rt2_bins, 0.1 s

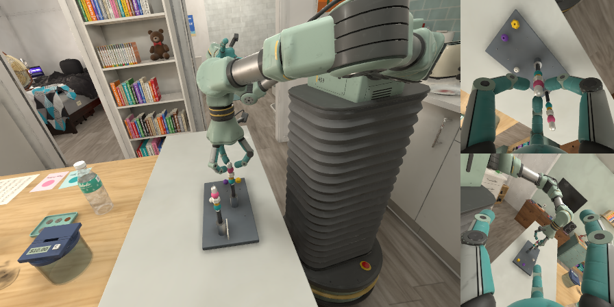R 397 -148 377, -10 99 -7, 98 11 13, 142, tips 0 -82 147, 71 41 147, -71 41 147. L 526 176 157, 0 0 -100, -93 38 0, 28, tips 0 22 132, 19 -11 132, -19 -11 132. Base. Camera 611 661 492, -16 -85 -51, -96 25 -11

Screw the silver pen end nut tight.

0 128 128 128 128 128 128 0 128 128 128 128 128 128 128 128 128 128 128 128 128 128 128 203 128 128 128 128 128 128 128 128 128 128 128 128
